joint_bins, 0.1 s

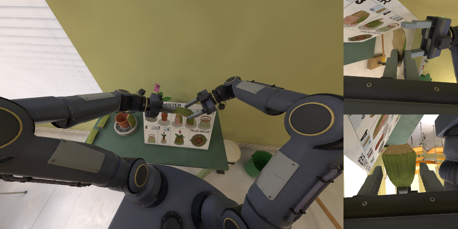R joints -28 39 -12 86 43 79 64, 409 74 290, -41 71 -57, -86 -50 0, 63. L joints 12 -8 -5 131 58 53 -27, 368 145 317, 45 -78 -44, 23 -37 90, 10. Torso joints 531. Base. Camera 42 27 736, 57 21 -80, 35 -94 0

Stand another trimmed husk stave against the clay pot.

130 127 127 124 126 133 129 146 131 123 125 126 120 135 129 0 128 128 128 128
